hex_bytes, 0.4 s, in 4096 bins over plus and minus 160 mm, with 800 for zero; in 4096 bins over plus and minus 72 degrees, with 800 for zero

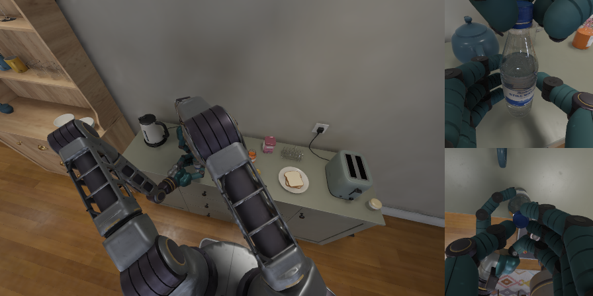R -165 842 625, 1 100 -1, 99 -1 -11, 18, tips 0 -20 231, 37 15 232, 0 26 236, -37 13 231. L -163 972 634, 52 34 79, 83 1 -55, 54, tips 0 42 232, 37 -34 235, 0 -40 234, -37 -40 235. Camera 1928, 0 79 62, 100 0 0

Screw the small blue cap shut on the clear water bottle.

8097DF7FD8027FE98EFC98007D481180081280080080E80380081280380780A8057FF8097FECEC800800800800800800800800800800800800
